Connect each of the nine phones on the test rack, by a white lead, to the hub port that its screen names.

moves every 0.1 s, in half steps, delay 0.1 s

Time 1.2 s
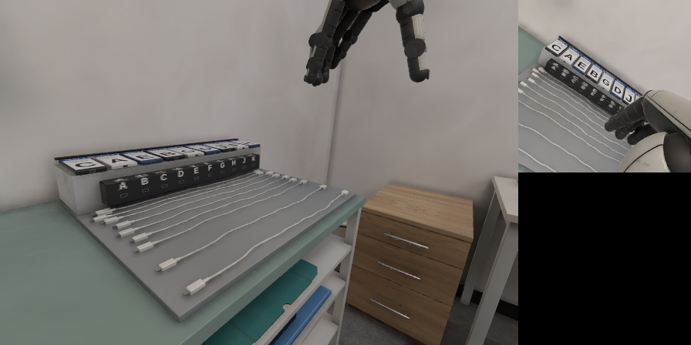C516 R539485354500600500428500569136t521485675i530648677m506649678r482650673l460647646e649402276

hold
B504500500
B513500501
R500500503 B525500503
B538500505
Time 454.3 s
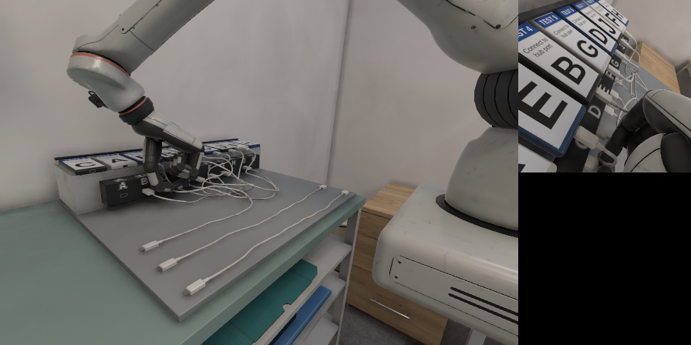C516 R452552391500600497569502572000t523557655i527573658m509564589r485561579l468560572e521437347

R500496503t504519489
Rt503513492i503488490m500500503r500499502l501498503
Rt502502497i501501496m500498509r501496508l502496505
Rt501493500i499511499m500496512r501497509l501498508
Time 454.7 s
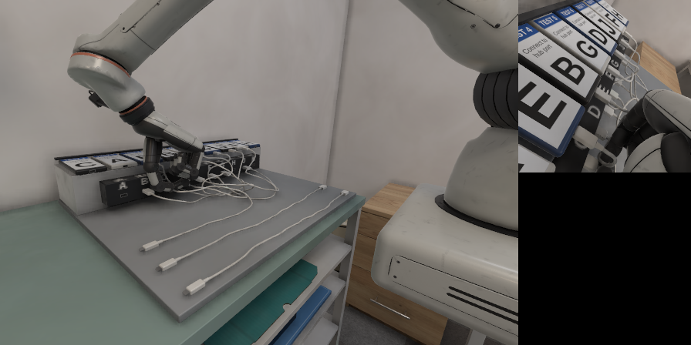C516 R452552391500600497569502572000t523556655i527573657m509564590r485561580l469559573e521436347

Rt501491501i499512500m499498512l501498510
Rt502491501i498512501r500500504
Rt502494501i499507501m500500503r500500503l501498504
Rt501498500i499504501m500501502r500500503l501500502
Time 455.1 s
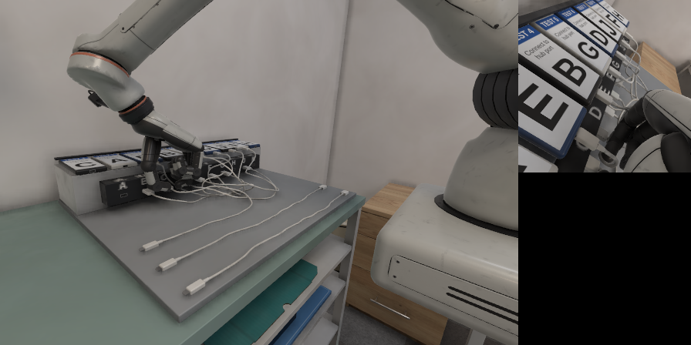C516 R452552392500600497569502573004t524548655i525586656m509561603r486558589l470556584e521437347

Rt500501500r500500503
Ri499500501r500500503
Ri499499500m500500501r500499502
R504496499i500498500
R504492499i500497499
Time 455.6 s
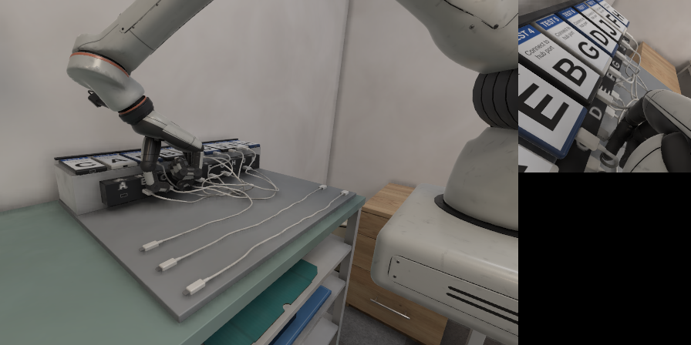C516 R452552392500600497569502572005t525548655i525588657m509562605r486557594l470556585e521437347

R506484497i500497499
R507476496i500497499
R514468492
R520468487
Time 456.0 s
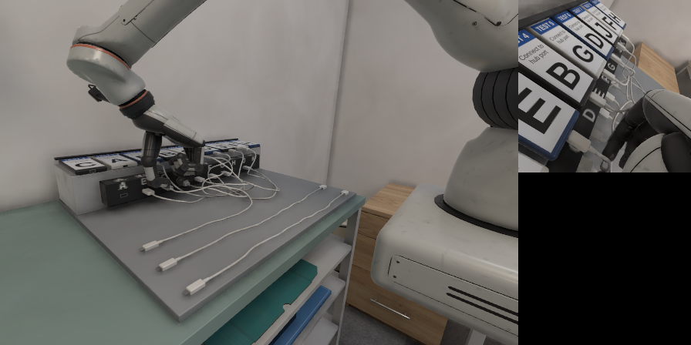C516 R453549391500600497569502572004t525548655i525585657m509562605r486557594l470556585e523435347

R519476485500494500500
R515488486501488499500
R518492484500478497500
R523488475501470499500
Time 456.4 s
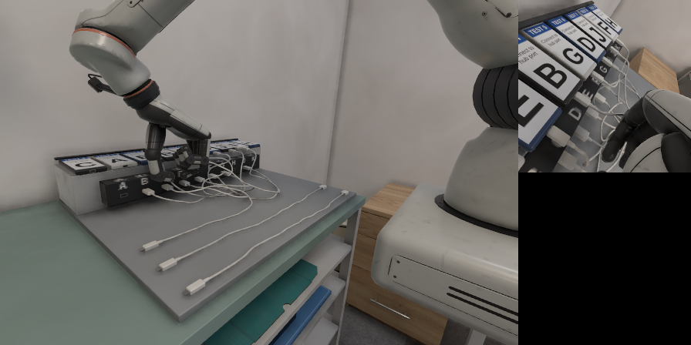C516 R457545387500600498562502579004t525548655i525585657m509562605r486557594l470556585e528428344

R529484470503466497500
R531484468503464497500
R528484468503464500500
R528484468503464500500
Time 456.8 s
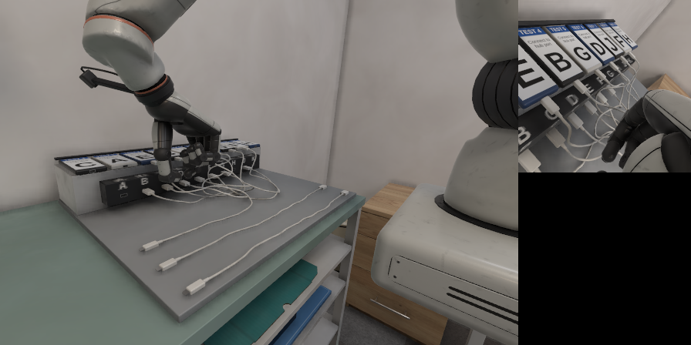C516 R463542381502600500538499592004t525548655i525585657m509562605r486557594l470556585e538419338

R522486465504462499500
R517486465504462499500
R508486462501464499500
R504486461501464499500
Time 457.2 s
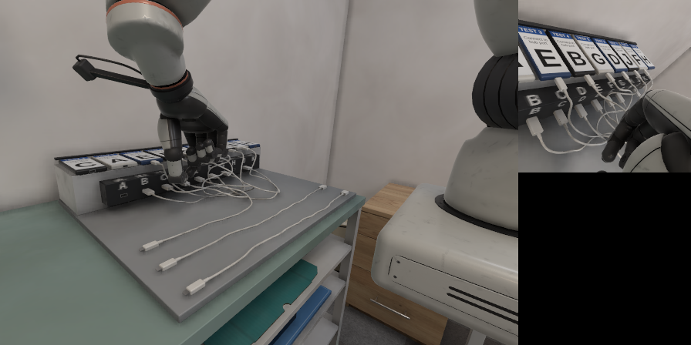C516 R466539373502600503510497599004t525548655i525585657m509562605r486557594l470556585e548412334

R501488460503464500500
R500490459501464501500
R503496462501464501500
R505506465501464501500
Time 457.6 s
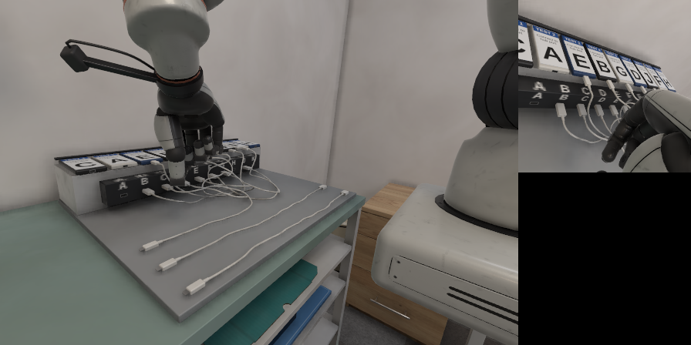C516 R465537364501600506482494598004t525548655i525585657m509562605r486557594l470556585e555409331

R508516465503462503500
R508520468503462503500
R510524466501464501500
R508526468500464503500
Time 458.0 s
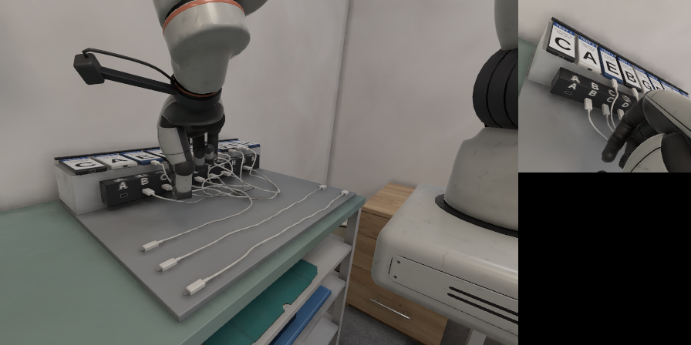C516 R466542356498600508455492589004t525548655i525585657m509562605r486557594l470556585e559407330

R507526472501464504500
R504526477501462504500
R496526484501464504500
R492526491500468503500
